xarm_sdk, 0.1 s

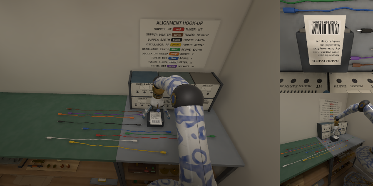R 618 56 115, 0 0 -100, 51 86 0, 142, tips 0 -95 138, 81 47 139, -81 47 139. Base. Head 1 39. Camera 26 153 767, 78 2 -63, 2 -100 0
arm.set_servo_cartesian([617.6, 55.6, 115.3, 179.9, -0.2, 149.1])
arm.set_gripper_position(850)
arm.move_thumb(0.0, -94.5, 137.9)
arm.move_index(80.9, 46.9, 138.8)
arm.move_middle(-80.9, 46.9, 138.8)
base.move(0.0, 0.0, 0.0)
head.move(1.1, 39.0)

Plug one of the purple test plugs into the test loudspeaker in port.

arm.set_servo_cartesian([631.7, 56.0, 93.2, 179.7, 0.1, 149.1])
arm.move_thumb(0.0, -95.8, 137.7)
arm.move_index(80.9, 46.8, 139.1)
arm.move_middle(-81.0, 46.8, 139.1)
head.move(1.1, 39.1)
